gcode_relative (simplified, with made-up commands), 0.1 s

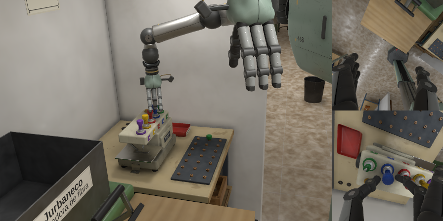R 533 -589 237, 0 2 -100, 9 100 2, 32, tips 0 -26 144, 23 102 130, 0 25 146, -23 100 132. L 443 300 624, 0 0 -100, 0 -100 0, 126, tips 0 76 145, 23 -74 147, 0 -74 147, -23 -74 147. Base. Camera 678 895 803, -12 -92 -37, -99 16 -7

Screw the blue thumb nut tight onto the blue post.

T1 G91 G1 X0.0 Y-0.5 Z-0.2 A0.1 B0.0 C11.6 S32.6
